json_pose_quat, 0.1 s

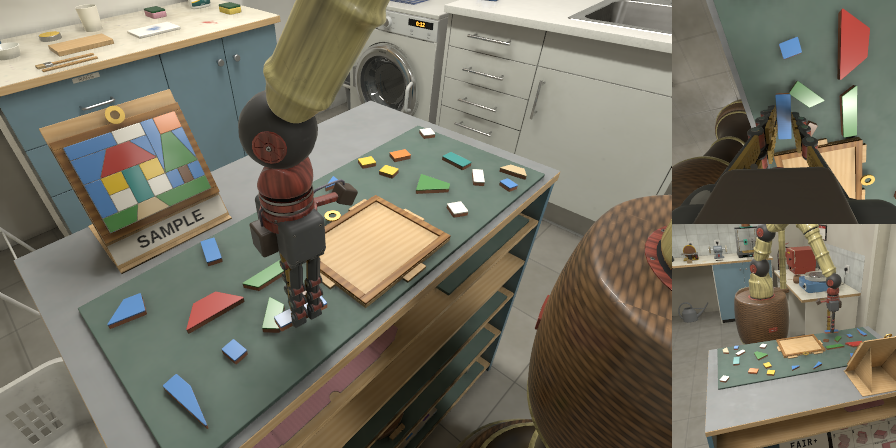R 496 250 65, 1 1 -100, 93 -37 1, 22. Camera 205 543 545, 46 -62 -63, -82 -57 -4
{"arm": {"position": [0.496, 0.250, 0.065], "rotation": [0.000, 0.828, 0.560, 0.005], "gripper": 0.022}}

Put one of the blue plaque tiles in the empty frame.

{"arm": {"position": [0.521, 0.201, 0.075], "rotation": [0.000, 0.814, 0.580, 0.002], "gripper": 0.018}}
